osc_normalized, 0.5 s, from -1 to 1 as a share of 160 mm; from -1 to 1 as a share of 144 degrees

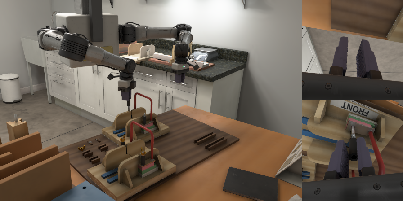R 333 44 198, -3 2 -100, -57 82 4, 16. L 378 374 250, 0 0 -100, 9 -100 0, 18. Base. Camera 1475 -659 698, -74 56 -36, 60 80 3

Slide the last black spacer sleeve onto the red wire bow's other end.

[0.005, -0.004, -0.078, 0.000, 0.000, 0.000, 0.75, 0.000, 0.000, 0.000, 0.000, 0.000, 0.000, 0.62, 0.000, 0.000, 0.000]
